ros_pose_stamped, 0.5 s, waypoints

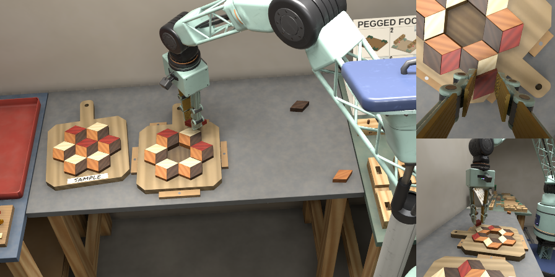R 655 619 886, 2 -1 -100, 85 52 1, 33. Base. Camera -634 521 2285, 65 3 -76, -3 -100 -6
pose: {position: {x: 0.6549, y: 0.6186, z: 0.8858}, orientation: {x: 0.490, y: 0.872, z: 0.001, w: 0.008}}
gripper: {position: 0.0331}
base: {forward: 0.0000, left: 0.0000, turn_left: 0.000}

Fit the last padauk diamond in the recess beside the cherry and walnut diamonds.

pose: {position: {x: 0.5832, y: 0.6729, z: 0.8752}, orientation: {x: 0.498, y: 0.867, z: 0.002, w: 0.001}}
gripper: {position: 0.0247}
base: {forward: 0.0001, left: 0.0000, turn_left: 0.000}
